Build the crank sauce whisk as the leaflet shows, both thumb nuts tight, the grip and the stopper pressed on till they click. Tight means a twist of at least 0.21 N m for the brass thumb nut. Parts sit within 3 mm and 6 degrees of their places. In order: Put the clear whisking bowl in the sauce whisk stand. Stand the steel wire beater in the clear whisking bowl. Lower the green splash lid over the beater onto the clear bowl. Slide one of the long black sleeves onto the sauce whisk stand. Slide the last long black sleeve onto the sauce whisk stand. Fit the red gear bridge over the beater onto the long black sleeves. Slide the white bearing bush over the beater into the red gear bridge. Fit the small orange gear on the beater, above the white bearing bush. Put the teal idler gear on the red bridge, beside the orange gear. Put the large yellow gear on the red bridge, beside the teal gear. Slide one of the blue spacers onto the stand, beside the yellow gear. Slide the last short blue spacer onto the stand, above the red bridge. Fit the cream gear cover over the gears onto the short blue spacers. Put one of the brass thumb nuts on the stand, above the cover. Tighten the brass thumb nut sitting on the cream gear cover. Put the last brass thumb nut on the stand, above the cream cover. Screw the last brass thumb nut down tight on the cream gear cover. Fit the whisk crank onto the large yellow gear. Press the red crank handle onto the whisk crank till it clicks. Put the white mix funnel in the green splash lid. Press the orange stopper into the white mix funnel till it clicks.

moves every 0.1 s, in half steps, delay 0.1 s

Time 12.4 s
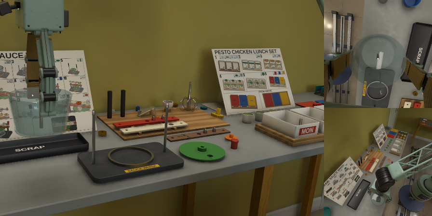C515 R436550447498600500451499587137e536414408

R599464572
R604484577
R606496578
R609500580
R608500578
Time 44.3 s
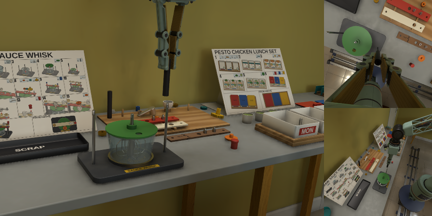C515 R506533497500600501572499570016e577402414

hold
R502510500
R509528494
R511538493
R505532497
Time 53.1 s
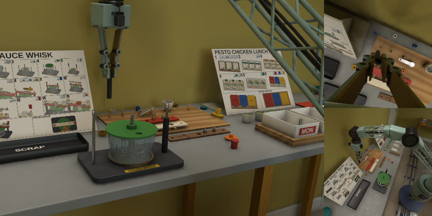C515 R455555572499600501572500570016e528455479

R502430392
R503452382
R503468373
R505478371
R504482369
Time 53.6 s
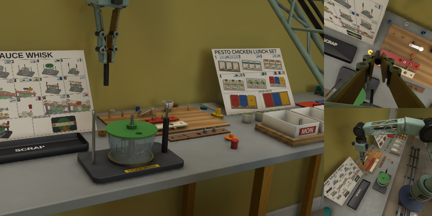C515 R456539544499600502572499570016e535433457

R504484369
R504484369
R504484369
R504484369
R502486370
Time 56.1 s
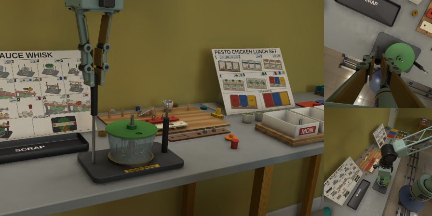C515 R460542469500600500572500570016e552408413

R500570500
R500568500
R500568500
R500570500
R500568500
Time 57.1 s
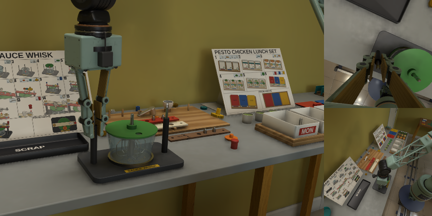C515 R460576469500600500572500570016e538416422

hold
hold
R500502500500500500510
R500502500500500500509
hold
hold
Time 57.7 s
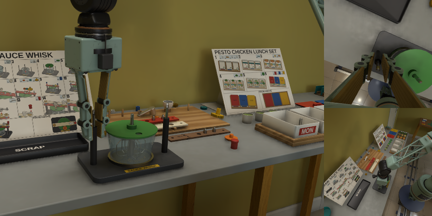C515 R460577469500600500572500570025e537416422

hold
hold
R502482500
R502470500
R500474500
R498492500
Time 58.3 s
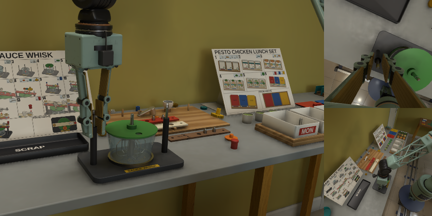C515 R460573469500600500572500570025e539415421

hold
R500500500
R500496502500500500524
R500478500
R500454500
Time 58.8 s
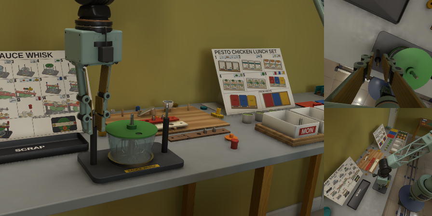C515 R460572469500600500572500570027e540415421

R500432500
R501424504500498500500
R507430521500490500500
R515450544500482498500
R526482578500470498500
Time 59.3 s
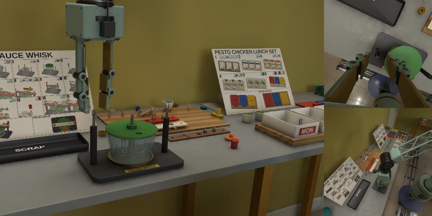C515 R461556471499600501570500572049e547411417

R535510605500460498500
R538534620500454500500
R540542618500452500500
R540546618502454500500
R540548618504454499500
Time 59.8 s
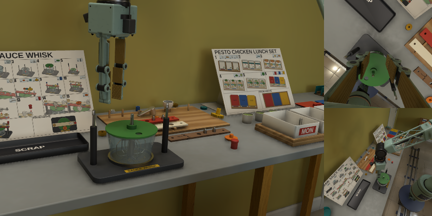C515 R469558496499600499540502591049e547415430

R539548616506454499500
R541548615506454500500
R540550618506454500500
R542550617504454499500
R539550616504454499500
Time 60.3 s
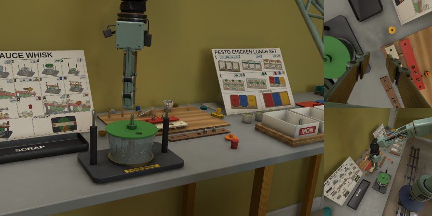C515 R479570526499600498500502600049e545424451

R539548616506456500500
R539546614506456500500
R536546609506458500500
R530538587506466500500
R521526561506478500500
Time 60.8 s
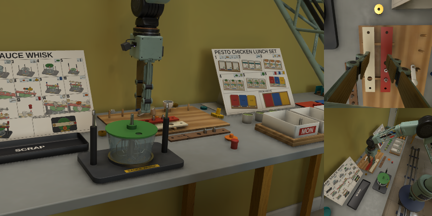C515 R489582555500600498460502592049e545438472

R510514531506488499500
hold
hold
hold
R502518500
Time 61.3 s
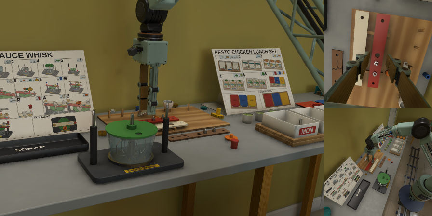C515 R492585563500600500450500587049e545442477

R501534498
R502550500
R500550500
R500540500
R500526500
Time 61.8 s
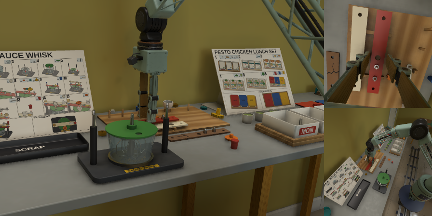C515 R492594563500600500451500587049e544445479

R500510500
hold
hold
hold
R500500500500500502460
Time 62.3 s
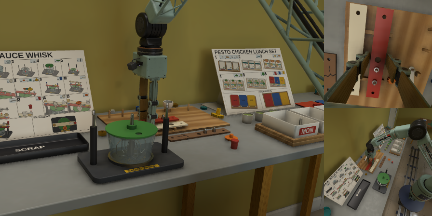C515 R492598563500600500451500587049e543446480

R500500500500500502460
R500500500500500500460
R500500500500500500460
R500500500500500500490
R500500500500500500490
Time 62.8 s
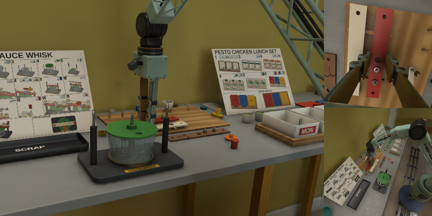C515 R492598563500600501451499587039e543446480

R498502500500500500490
R500500500
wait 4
R500486500
R500468500
R502446500
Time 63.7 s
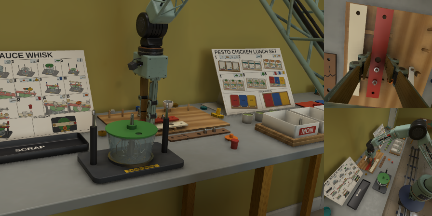C515 R492597563499600501451499587039e544445480

R501434496
R499418478
R495412454
R492414428
R489420408
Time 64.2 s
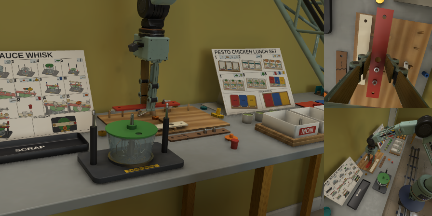C515 R492579559499600501451498587039e548436471

R489426398
R490426395
R490434393
R489440389
R487456384
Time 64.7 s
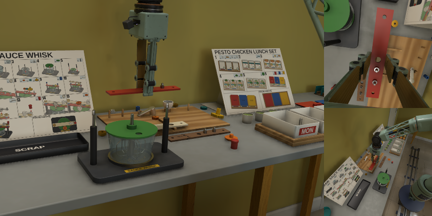C515 R489558530499600503451497587039e555417444

R486470378
R485482376
R487488375
R488494377
R490498385
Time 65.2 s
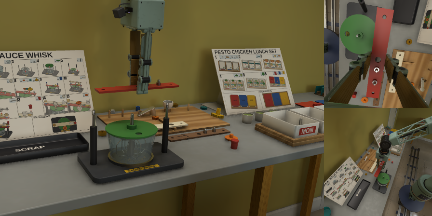C515 R486552502499600503451497587039e559409427

R491508414
R494516444
R496516474
hold
hold
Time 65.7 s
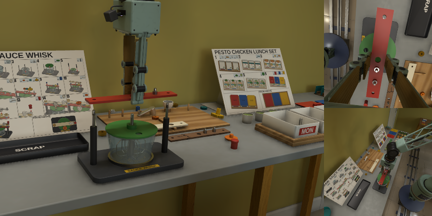C515 R484554482500600502451498587039e561406417

hold
hold
R500520500
R500536500
R500540500
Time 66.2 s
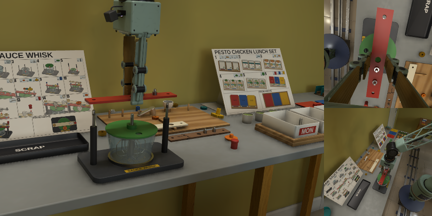C515 R484555483500600500451499587039e560407418

R501526498
R501514498
hold
hold
hold
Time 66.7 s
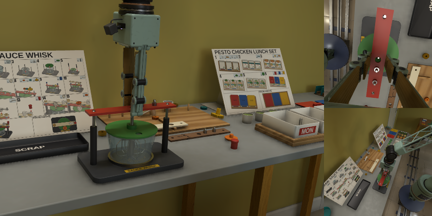C515 R484562482499600501451499587039e558408420

R500512502
R500524502
R499536502
R500536500
R500532500
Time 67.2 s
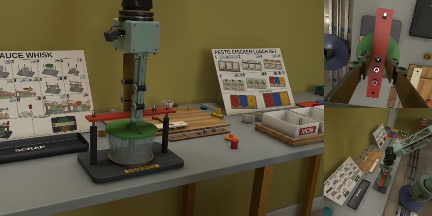C515 R484568483500600500451500587039e555410423

R500522498
R500512500
hold
hold
R500504500500500500510
R500504500500500500508
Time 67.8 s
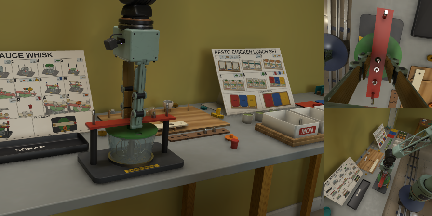C515 R484571483499600501451499587039e554410424

hold
hold
hold
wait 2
R500488500
R500474500
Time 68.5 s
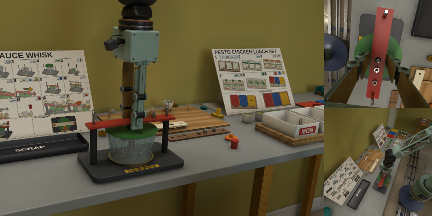C515 R484571483499600501451499587048e553410424

R500458500
R499450502
R495446520498508500500
R491452546498518500500
R481478581497532503500
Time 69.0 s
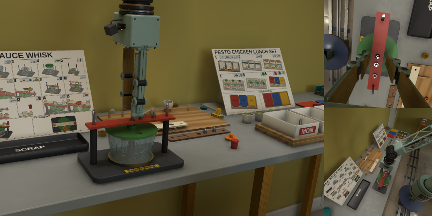C515 R484561484499600501452499588048e558408421

R473502606497542505500
R470518625497548505500
R470520627500550506500
R471520629502550508500
R470520627504550507500
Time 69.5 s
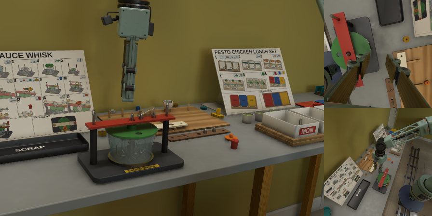C515 R477559510496600498487501599048e551416438

R468520628506550507500
R468522628506550507500
R471522629506550509500
R471522629508550508500
R470520627508550508500
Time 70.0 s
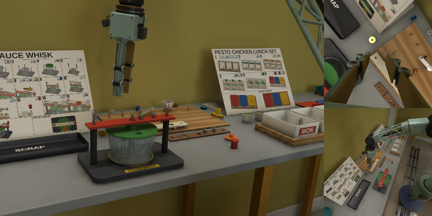C515 R469564543491600501531502595048e543430458

R468522628508550508500
R471522629510550506500
R469520630510550506500
R468522628512550505500
R471526623512548505500
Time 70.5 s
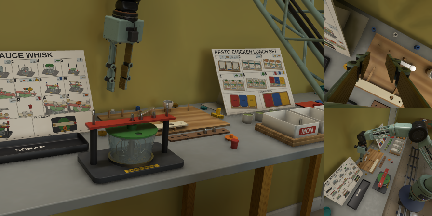C515 R461568575490599508569501573048e536448477

R475542599510538506500
R483560572510526506500
R491576537509514504500
R495580514
R499572502
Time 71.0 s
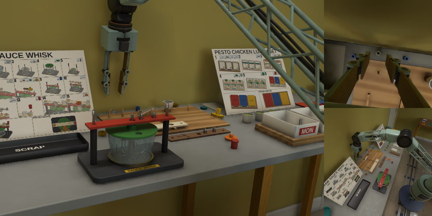C515 R456580597491599514587501550048e529467491

R500554500
R500528498
R500512498
hold
hold
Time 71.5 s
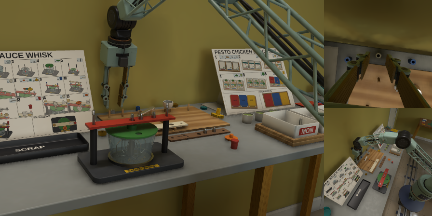C515 R456592597491598517587500549048e528469492

R500524502500502500485
R500544502
R499548502
R500528502
R500508500
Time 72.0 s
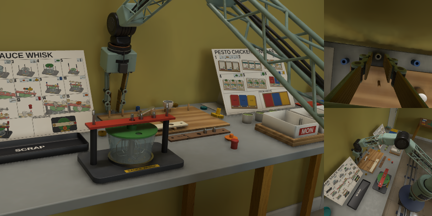C515 R456599598491598517587500549033e527472494

R500506500
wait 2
R500506500500500500490
R500506500500500500490
R500506500500500500490
R500506500500500500490
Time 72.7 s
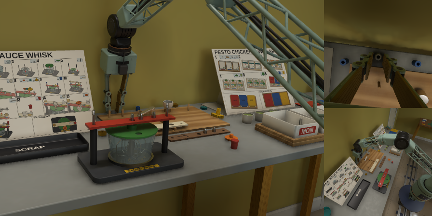C515 R456599598491598517587500549023e527472494

R500506500500500500490
R500506500500500500490
R500504500500500500490
R500504500500500500491
R500504500500500500491
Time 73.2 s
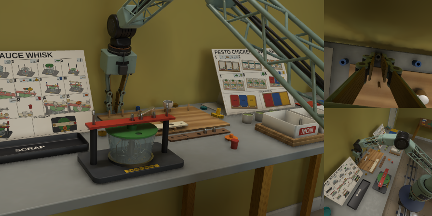C515 R456599598491598517587500549018e527472494

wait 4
R500484500
R502462500
R502436500
R500424500
R500420500
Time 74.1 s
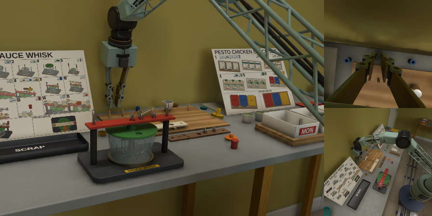C515 R456590598490598517587500549018e528469492

R500418500
R500420500
R498422500
R500420500
R500418500
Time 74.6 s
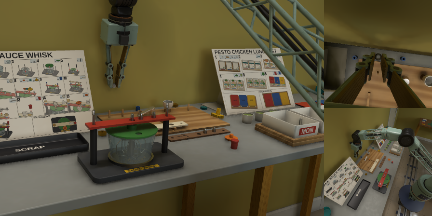C515 R456569598490598517587500549018e530463489

R500420502
R499422502
R500420500
R503422497498500499500
R516432483493504496500
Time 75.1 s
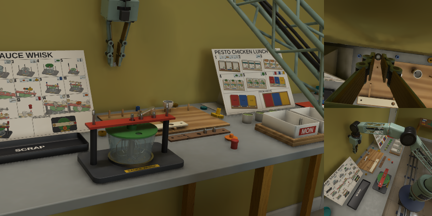C515 R456548598490598517587500549018e532460487

R535446466483510492500
R563468441472518488500
R583490421463524485500
R595502410456528482500
R596504408452528481500
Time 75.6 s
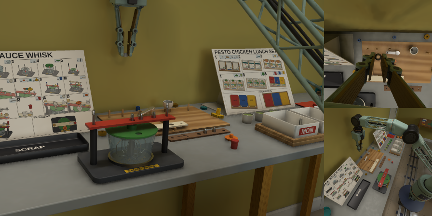C515 R470538584499600500593501536018e535456486

R597504410451528484500
R595506410450528488500
R597504410448528490500
R595504410449526492500
R595504410449526494500
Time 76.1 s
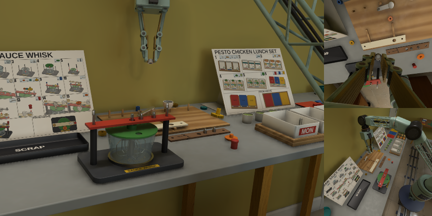C515 R497539559503591460600501509018e549451489

R595506410450528496500
R594522413451528500500
R590538415453526502500
R583556421455524503500
R578568427460522504500
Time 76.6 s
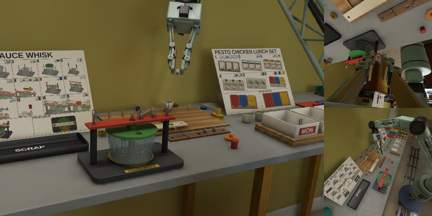C515 R518545539490572431599501486018e563447491

R576578432464520505500
R570582435468518506500
R557586449477516506500
R542592463483510504500
R522596480492504500500
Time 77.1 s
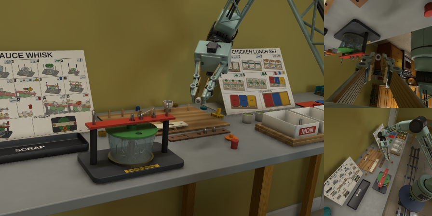C515 R536567522471547417595501468018e580454502

R506598492
R500598500
R500596500
R502588500
R500576500
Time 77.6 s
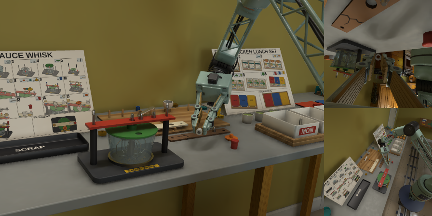C515 R537590521472545415595500469018e578466511

R500552502
R500530500
R500510500
R500502500
hold
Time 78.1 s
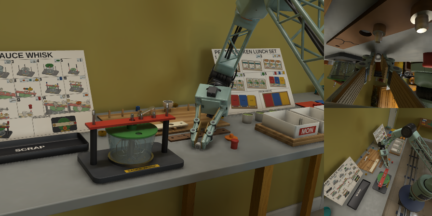C515 R537600521472547416595500468018e577472515

hold
R500500500500500500512
hold
hold
hold
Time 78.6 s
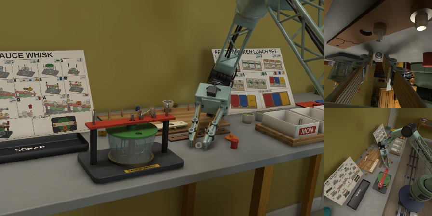C515 R537600521472547417595500468030e577471515

hold
hold
R500480500
R500456500
R500432498
R500424500
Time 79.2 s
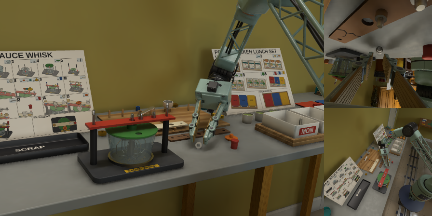C515 R537594521472547417595500468031e577469513

R500418500
R500418500
R500418498
R500420500498500500500
R500430500510500498500
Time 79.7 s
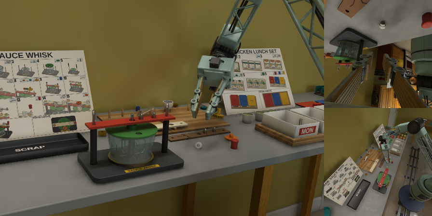C515 R537573521472548417595500468031e579456504

R499444496523500492500
R498466492538500486500
R498490492547500482500
R496500493555500480500
R496502493557500480500
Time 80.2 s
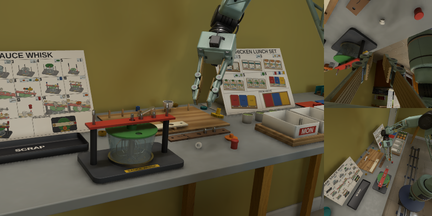C515 R537563519477572434594500467031e580436485

R498500492559500479500
R499502494561500479500
R499500494564500476500
R499502494564500476500
R496500493564500476500
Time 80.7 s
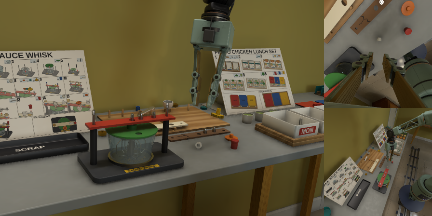C515 R536565518492597478594500466031e578415452

R497508495561500479500
R497526495549498483500
R497552497534498489500
R496580499519500493500
R497592497
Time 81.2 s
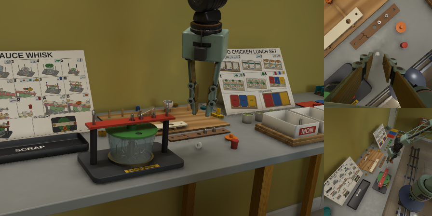C515 R536572517506598518594500467031e576406430

R500588500
R501566498
R500532500
R500510498
hold
